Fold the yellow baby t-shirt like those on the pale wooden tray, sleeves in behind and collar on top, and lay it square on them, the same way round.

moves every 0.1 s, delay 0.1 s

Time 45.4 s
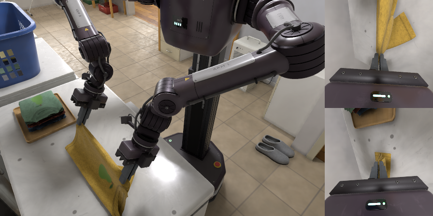C541 R425645394456583465564556552004e415551469 L473645336456583465565556552004e570552354

R509509507497500504500 L509509508497500504500
R509509507497500504500e503506492 L509509507497500504500
R509509508497500504500e503506492 L508509507497500504500
R508509507496500504500e504506493 L508510507497500504500
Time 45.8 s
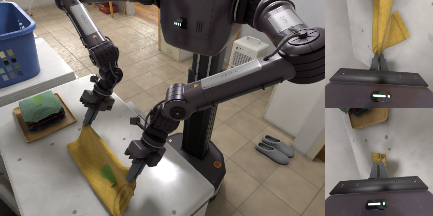C541 R429650397451578461561562549004e415554467 L476650339452579462561562549004e575555354

R508510507497500504500e503509492 L508509507497500504500
R507509507497500503500 L508509507497500504500
R507509507497500503500 L507509506497500504500
R507509506498500503500 L506509506497500503500
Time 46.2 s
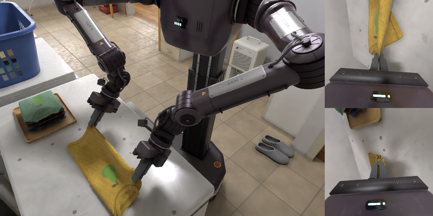C541 R432654399448574458558567546004e416557465 L479654342447574458558567546004e578558354

R506508505498500503500 L506508505498500502500
R505508504 L506509505499500502500
R504508504499500502500 L504508504499500502500e505512501
R503508504 L503507503e506513501
